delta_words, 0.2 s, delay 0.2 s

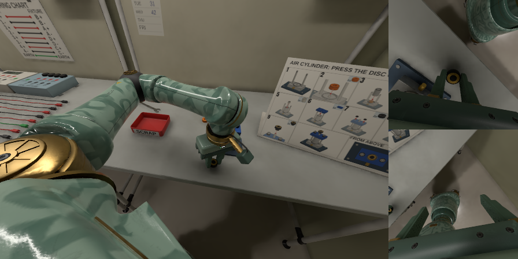R 399 134 24, 0 100 0, 75 0 -67, 110. L 62 367 231, -1 100 0, -94 -1 -35, 28. Base. Head 42 44. Camera 397, 0 69 72, 100 0 0

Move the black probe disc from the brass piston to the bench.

R right 0 L down 11 tipaway 0 close 10 B500500500
